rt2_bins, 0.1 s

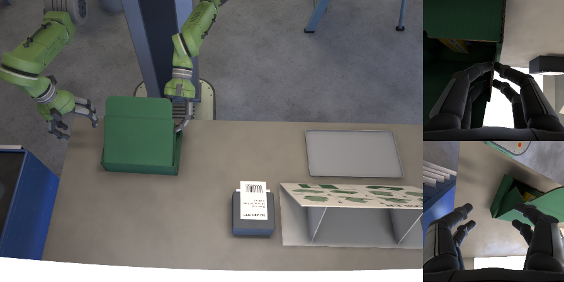R 509 -168 994, 3 22 -98, -36 91 20, 73, tips 18 -44 147, 18 44 147, -18 44 147, -18 -44 147. L 483 106 936, 83 -12 -55, 10 99 -7, 0, tips 18 5 146, 18 -7 146, -18 -9 145, -18 4 145. Base. Camera 1014 228 1898, -45 -1 -89, -2 100 0

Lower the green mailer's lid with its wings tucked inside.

0 136 134 127 131 130 134 96 128 130 128 128 125 128 128 125 128 128 130 128 128 128 128 128 128 128 255 128 128 128 128 128 128 128 128 128 128 128 128 128 128 128
